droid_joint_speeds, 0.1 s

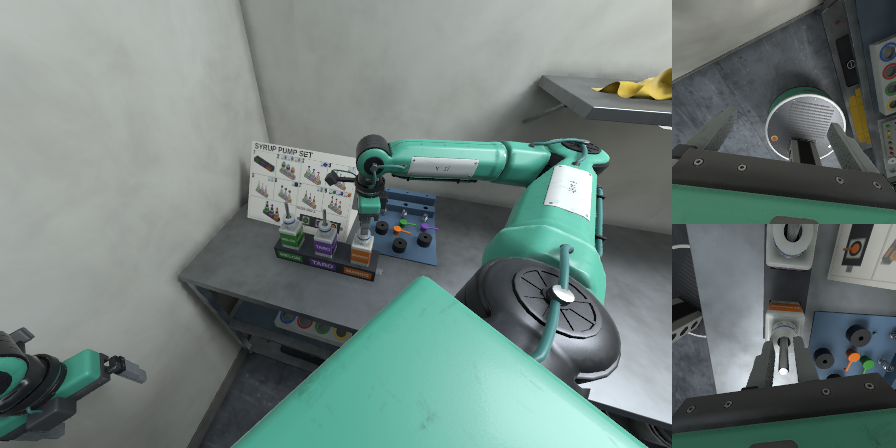R joints 93 84 -91 130 -89 91 -2, 404 -391 193, 0 0 -100, 75 -66 0, 23. L joints 53 53 -59 129 73 -103 68, 437 232 119, 0 0 -100, 0 -100 0, 110. Torso joints 675. Base. Head -40 44. Camera 117 -53 629, 55 -46 -70, -64 -77 0

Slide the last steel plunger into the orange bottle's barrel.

[0.00, 0.00, 0.00, 0.00, 0.00, 0.00, 0.00, 0.73, 0.00, 0.00, 0.00, 0.00, 0.00, 0.00, 0.00, 0.00, 0.000, 0.000, 0.000, 0.00, 0.00, 0.00]
